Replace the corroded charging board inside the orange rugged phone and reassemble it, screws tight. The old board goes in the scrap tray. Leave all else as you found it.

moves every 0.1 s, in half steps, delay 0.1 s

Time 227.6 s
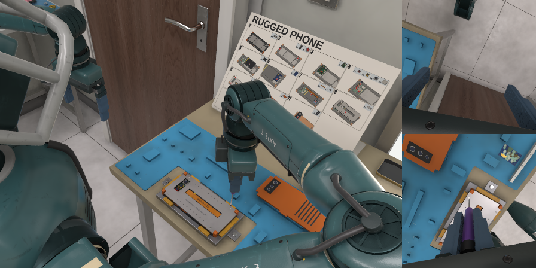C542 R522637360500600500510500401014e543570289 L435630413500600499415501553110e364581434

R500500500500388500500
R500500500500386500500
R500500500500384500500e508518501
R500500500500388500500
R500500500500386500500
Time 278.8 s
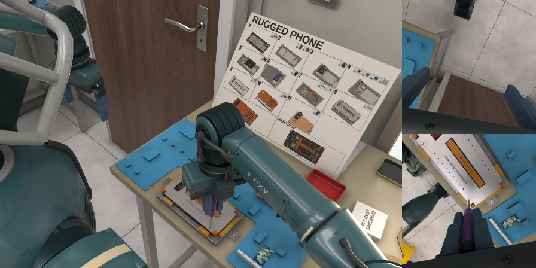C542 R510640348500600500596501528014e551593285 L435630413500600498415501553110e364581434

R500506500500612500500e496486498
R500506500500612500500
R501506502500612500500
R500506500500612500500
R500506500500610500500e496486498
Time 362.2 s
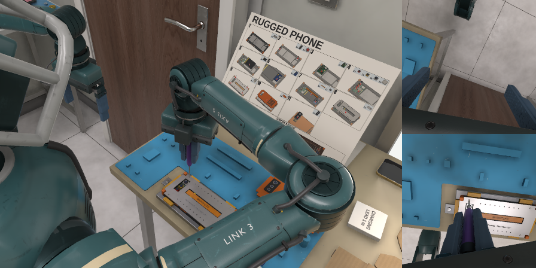C542 R499641382500600500588500453014e543590321 L435630413500600499415501553110e364581434

R500508500498608501500
R500508500500610500500e496482498
R500508500500602500500e496480498
R500504500498552501500
R500500500498500501500
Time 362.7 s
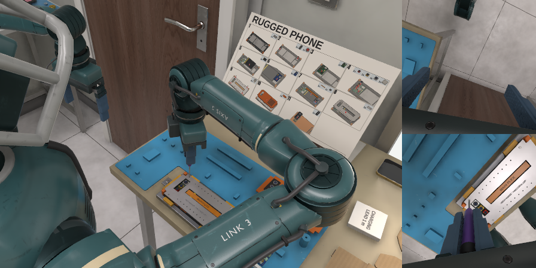C542 R499641382500600500513500401014e542586320 L435630413500600499415501553110e364581434

R500496500500484500500
R500494500500484500500
R500496500500452500500
R500500500500418500500
R500504500500422500500
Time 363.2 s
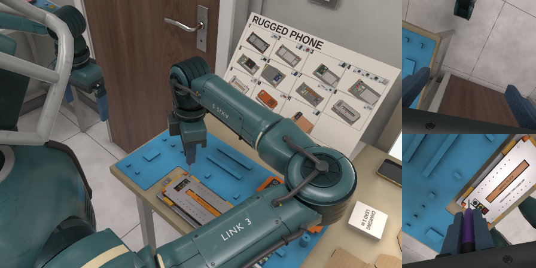C542 R499640382500600499528500404014e542586321 L435630413500600498415501553110e364581434

R500506500500454500500
R500506500500520500500
R500504500500570500500
R500494500
R500484500500508500500
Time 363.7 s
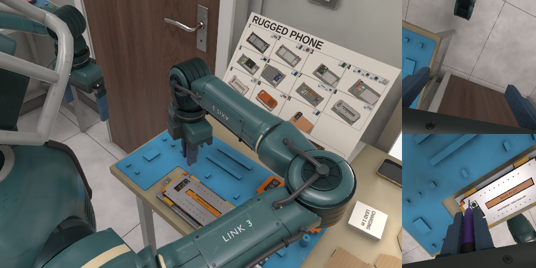C542 R499641382500600500540500408014e542588321 L435630413500600499415501553110e364581434

R500484500500490500500
hold
hold
hold
R500498500500454500500
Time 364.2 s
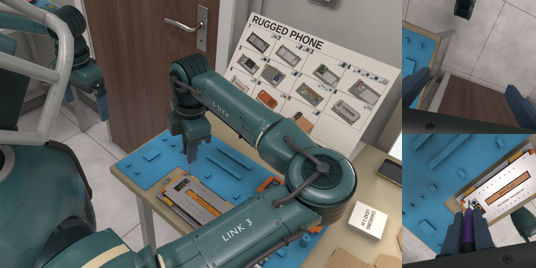C542 R499639382500600499538500407014e542587321 L435630413500600498415501553110e364581434

R500498500500408500500
R500500500500390500500
R500502500500388500500
R500500500500390500500
R503498498500394500500e503508498
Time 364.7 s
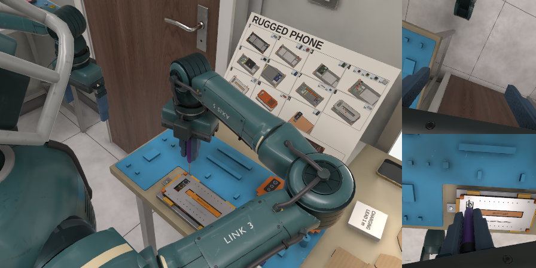C542 R499638382500600500594500466014e542590321 L435630413500600498415501553110e364581434

R515492489500428500500
R530488480500462500500
R551490468500476500500
R567496459500476500500
R579500449500472500500
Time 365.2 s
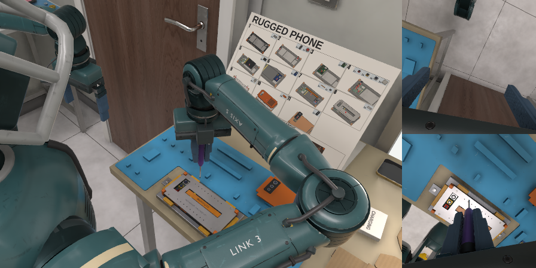C542 R507636377500600500599500516014e545591316 L435630413500600498415501553110e364581434

R586500445500470500500
R592500440500468500500
R591500441500468500500
R591500441499468498500
R591500441499468498500
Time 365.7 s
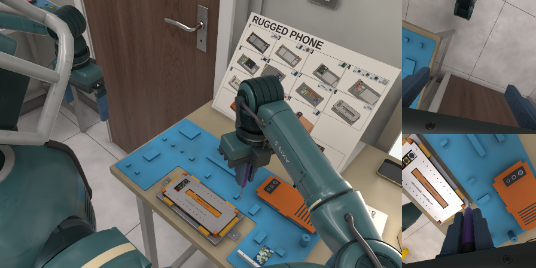C542 R530636362499600500590500543014e551596293 L435630413500600498415501553110e364581434

R592498443500468500500
R591498441500468500500e495502432
R586500445499468498500
R576500452499472498500
R557504463500478500500
